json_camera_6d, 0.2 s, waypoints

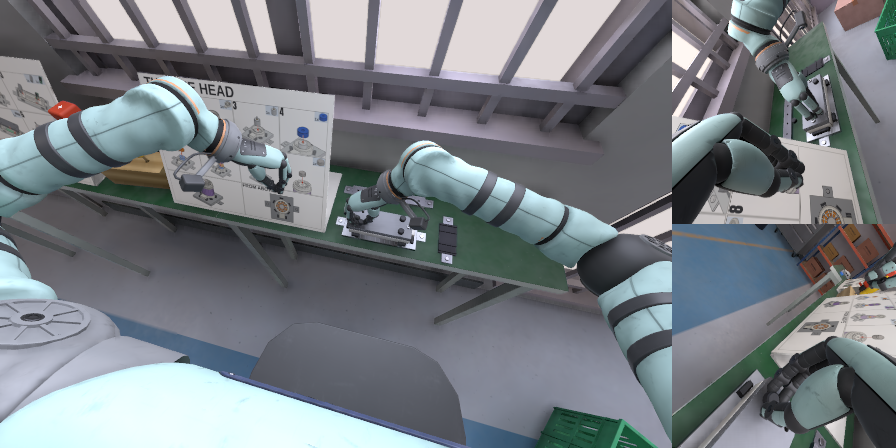R 56 -9 565, 4 45 89, -99 -9 9, 7, tips 14 28 105, 20 49 105, 5 47 105. L -114 -72 479, 4 49 87, -96 26 -10, 0, tips 13 -35 105, 20 -42 105, 6 -43 106. Base. Head 14 52. Camera 1323, -4 -49 -87
{"right": {"position": [0.056, -0.009, 0.565], "rotation": [-0.119, 0.889, -0.443, -0.992, -0.090, 0.087], "gripper": 0.007, "thumb": [0.014, 0.028, 0.105], "index": [0.020, 0.049, 0.105], "middle": [0.005, 0.047, 0.105]}, "left": {"position": [-0.114, -0.072, 0.479], "rotation": [0.280, 0.833, -0.477, -0.959, 0.264, -0.103], "gripper": 0.000, "thumb": [0.013, -0.035, 0.105], "index": [0.020, -0.042, 0.105], "middle": [0.006, -0.043, 0.106]}, "base": [0.000, 0.000, 0.000], "head": [0.245, 0.908]}

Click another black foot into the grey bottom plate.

{"right": {"position": [0.056, -0.009, 0.566], "rotation": [-0.119, 0.889, -0.442, -0.992, -0.089, 0.087], "gripper": 0.000, "thumb": [0.014, 0.035, 0.103], "index": [0.020, 0.047, 0.104], "middle": [0.005, 0.043, 0.103]}, "left": {"position": [-0.114, -0.072, 0.480], "rotation": [0.280, 0.832, -0.479, -0.959, 0.263, -0.104], "gripper": 0.000, "thumb": [0.013, -0.040, 0.103], "index": [0.020, -0.040, 0.105], "middle": [0.005, -0.040, 0.104]}, "base": [0.000, 0.000, 0.000], "head": [0.244, 0.908]}
